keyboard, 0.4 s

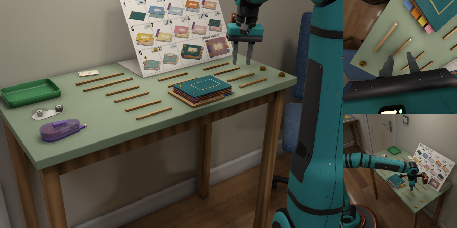R 235 472 1298, -3 100 2, -100 -3 -1, 36. Camera 1340, 0 46 89, 100 0 0

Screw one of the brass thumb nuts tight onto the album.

> d56 f2 w51 q23 l1
